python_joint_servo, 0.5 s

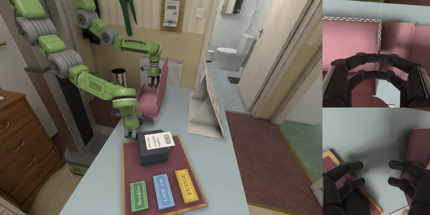R joints 21 2 40 46 57 -116 -72, 495 -274 33, 0 34 -94, 0 94 34, 44, tips 18 -30 131, 18 30 131, -18 30 131, -18 -31 131. L joints -11 -11 60 41 35 -110 -43, 499 115 61, 2 0 -100, -1 100 0, 0, tips 18 6 128, 18 -4 129, -18 -5 129, -18 5 129. Torso joints 801. Base. Camera 677 -747 553, -11 79 -61, 98 18 6
right.servo_j([0.369, 0.032, 0.691, 0.805, 1.002, -2.029, -1.257])
right.gripper.move(0.044)
right.move_thumb(0.018, -0.030, 0.131)
right.move_index(0.018, 0.030, 0.131)
right.move_middle(-0.018, 0.030, 0.131)
right.move_ring(-0.018, -0.031, 0.131)
left.servo_j([-0.195, -0.189, 1.056, 0.722, 0.612, -1.917, -0.750])
left.gripper.move(0.000)
left.move_thumb(0.018, 0.006, 0.128)
left.move_index(0.018, -0.004, 0.129)
left.move_middle(-0.018, -0.005, 0.129)
left.move_ring(-0.018, 0.005, 0.129)
torso.move(0.801)
base.move(0.000, 0.000, 0.000)

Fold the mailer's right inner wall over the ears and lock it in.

right.servo_j([0.362, 0.039, 0.687, 0.801, 0.997, -2.024, -1.252])
right.move_index(0.018, 0.031, 0.131)
right.move_middle(-0.018, 0.031, 0.131)
right.move_ring(-0.018, -0.030, 0.131)
left.servo_j([-0.190, -0.161, 1.016, 0.697, 0.608, -1.891, -0.771])
left.move_thumb(0.018, -0.005, 0.121)
left.move_index(0.018, 0.017, 0.115)
left.move_middle(-0.018, 0.017, 0.114)
left.move_ring(-0.018, -0.016, 0.114)
torso.move(0.800)
